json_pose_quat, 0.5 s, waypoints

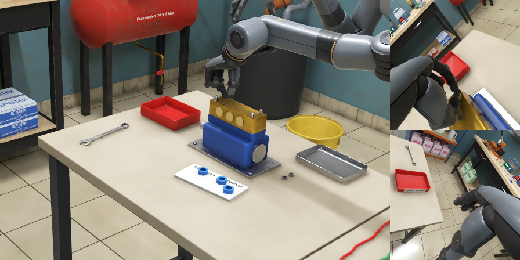R 479 -175 263, 0 0 -100, 100 0 0, 96, tips 17 -13 122, 29 106 123, 6 107 125, -18 107 121. L 570 164 145, -1 1 -100, -56 83 2, 0, tips 17 -33 107, 25 -57 109, 6 -44 70, -13 -40 62. Base. Camera 633 1745 787, 0 -90 -43, -100 -3 5
{"right": {"position": [0.479, -0.175, 0.263], "rotation": [0.000, -0.707, -0.707, 0.000], "gripper": 0.096, "thumb": [0.017, -0.013, 0.122], "index": [0.029, 0.106, 0.123], "middle": [0.006, 0.107, 0.125], "ring": [-0.018, 0.107, 0.121]}, "left": {"position": [0.570, 0.164, 0.145], "rotation": [0.006, 0.295, -0.955, -0.006], "gripper": 0.000, "thumb": [0.017, -0.033, 0.107], "index": [0.025, -0.057, 0.109], "middle": [0.006, -0.044, 0.070], "ring": [-0.013, -0.040, 0.062]}, "base": [0.000, 0.000, 0.000]}

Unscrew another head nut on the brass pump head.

{"right": {"position": [0.480, -0.175, 0.263]}, "left": {"position": [0.567, 0.166, 0.144], "rotation": [0.006, 0.711, -0.704, -0.002], "thumb": [0.018, -0.044, 0.103], "index": [0.024, -0.046, 0.103], "middle": [0.006, -0.044, 0.066], "ring": [-0.013, -0.040, 0.059]}}
